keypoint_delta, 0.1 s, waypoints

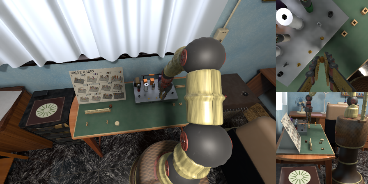R 194 827 533, 1 100 0, 77 -1 -64, 12. Base. Camera 959, 0 82 58, 100 0 0

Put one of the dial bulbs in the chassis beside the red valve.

R451495514505499490490500511 B501500500
